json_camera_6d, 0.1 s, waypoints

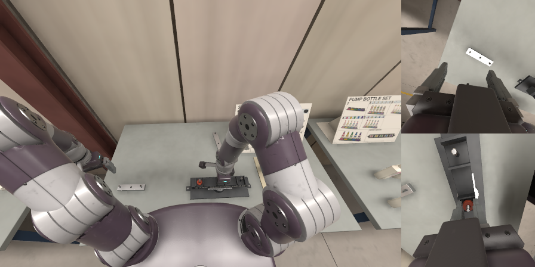R 94 222 695, 0 63 77, 4 77 -63, 24. L -429 172 626, 1 63 78, 94 -27 21, 94. Base. Camera 785, 0 -63 -78
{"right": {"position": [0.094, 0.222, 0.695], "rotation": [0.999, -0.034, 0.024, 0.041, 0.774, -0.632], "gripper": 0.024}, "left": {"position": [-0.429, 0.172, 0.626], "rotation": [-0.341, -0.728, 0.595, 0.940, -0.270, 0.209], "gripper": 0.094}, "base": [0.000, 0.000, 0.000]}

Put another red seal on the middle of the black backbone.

{"right": {"position": [0.094, 0.224, 0.697], "rotation": [0.999, -0.040, 0.029, 0.050, 0.775, -0.630], "gripper": 0.014}, "left": {"position": [-0.429, 0.172, 0.626], "rotation": [-0.339, -0.729, 0.595, 0.941, -0.266, 0.210], "gripper": 0.094}, "base": [0.000, 0.000, 0.000]}
